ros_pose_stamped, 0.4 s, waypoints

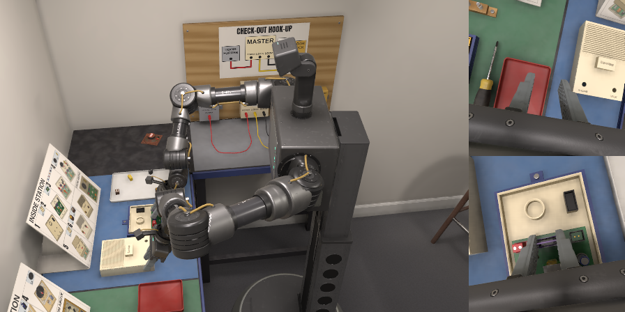R 578 -46 42, 52 7 -85, 13 -99 0, 27. L 546 283 155, 47 6 -88, 13 -99 0, 36. Base. Camera 276 1252 1382, -1 -78 -63, -100 1 0
right_pose: {position: {x: 0.5781, y: -0.0462, z: 0.0420}, orientation: {x: -0.961, y: -0.063, z: -0.269, w: 0.017}}
right_gripper: {position: 0.0267}
left_pose: {position: {x: 0.5458, y: 0.2835, z: 0.1546}, orientation: {x: -0.968, y: -0.062, z: -0.242, w: 0.014}}
left_gripper: {position: 0.0359}
base: {forward: 0.0000, left: 0.0000, turn_left: 0.000}

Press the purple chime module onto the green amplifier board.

right_pose: {position: {x: 0.5781, y: -0.0463, z: 0.0328}, orientation: {x: -0.961, y: -0.063, z: -0.268, w: 0.017}}
right_gripper: {position: 0.0002}
left_pose: {position: {x: 0.5462, y: 0.2833, z: 0.1543}, orientation: {x: -0.968, y: -0.062, z: -0.242, w: 0.014}}
